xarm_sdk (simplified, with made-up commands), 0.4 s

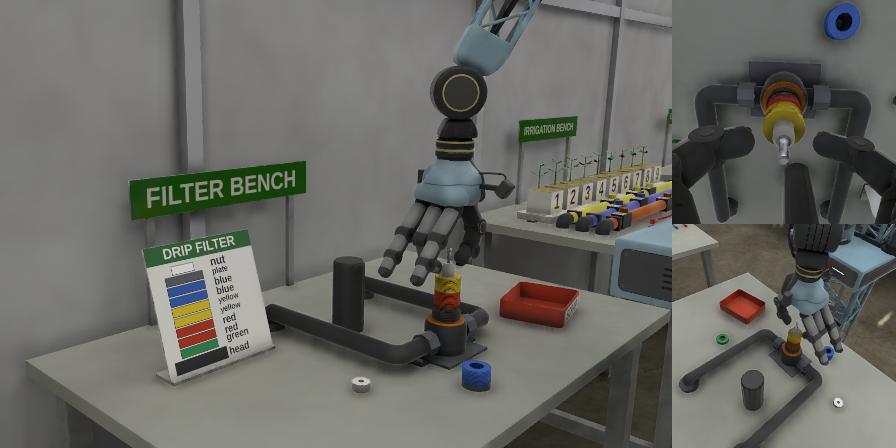R 440 231 148, 0 0 -100, -5 100 0, 50, tips 0 -37 159, 30 124 157, 0 35 161, -30 125 157. Camera -202 1107 448, 70 -68 -21, -69 -72 1
arm.set_servo_cartesian([440.1, 231.2, 148.5, -180.0, 0.1, -177.2])
arm.set_gripper_position(277)
arm.move_thumb(0.0, -37.4, 159.1)
arm.move_index(30.3, 124.4, 157.1)
arm.move_middle(0.0, 35.4, 161.0)
arm.move_ring(-30.3, 124.6, 157.1)

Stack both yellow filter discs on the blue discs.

arm.set_servo_cartesian([439.5, 231.3, 112.4, -180.0, 0.4, -177.1])
arm.set_gripper_position(278)
arm.move_thumb(0.0, -37.5, 159.0)
arm.move_index(30.3, 124.5, 157.0)
arm.move_middle(0.0, 35.5, 160.9)
arm.move_ring(-30.3, 123.8, 157.1)
